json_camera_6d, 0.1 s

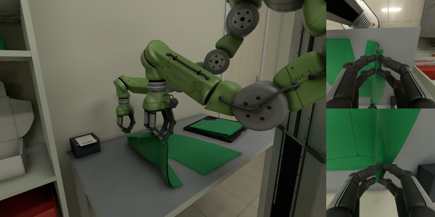R -201 118 950, 3 97 25, -82 17 -55, 0, tips 18 -5 146, 18 9 146, -18 -1 144, -18 -18 145. L -14 90 573, 3 97 24, -82 16 -55, 1, tips 18 0 145, 18 -16 146, -18 -19 146, -18 -3 144. Base. Camera 1232, -2 -97 -24
{"right": {"position": [-0.201, 0.118, 0.950], "rotation": [0.574, 0.189, -0.797, -0.818, 0.169, -0.550], "gripper": 0.000, "thumb": [0.018, -0.005, 0.146], "index": [0.018, 0.009, 0.146], "middle": [-0.018, -0.001, 0.144], "ring": [-0.018, -0.018, 0.145]}, "left": {"position": [-0.014, 0.090, 0.573], "rotation": [0.574, 0.184, -0.798, -0.818, 0.160, -0.552], "gripper": 0.001, "thumb": [0.018, 0.000, 0.145], "index": [0.018, -0.016, 0.146], "middle": [-0.018, -0.019, 0.146], "ring": [-0.018, -0.003, 0.144]}, "base": [0.000, 0.000, 0.000]}

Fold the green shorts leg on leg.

{"right": {"position": [-0.198, 0.116, 0.952], "rotation": [0.573, 0.189, -0.797, -0.819, 0.164, -0.550], "gripper": 0.000, "thumb": [0.018, 0.019, 0.131], "index": [0.018, -0.026, 0.124], "middle": [-0.018, -0.030, 0.122], "ring": [-0.018, 0.013, 0.129]}, "left": {"position": [-0.010, 0.087, 0.576], "rotation": [0.573, 0.184, -0.798, -0.819, 0.155, -0.552], "gripper": 0.000, "thumb": [0.018, -0.022, 0.130], "index": [0.018, 0.022, 0.124], "middle": [-0.018, 0.017, 0.127], "ring": [-0.018, -0.033, 0.122]}, "base": [-0.036, -0.038, 0.000]}
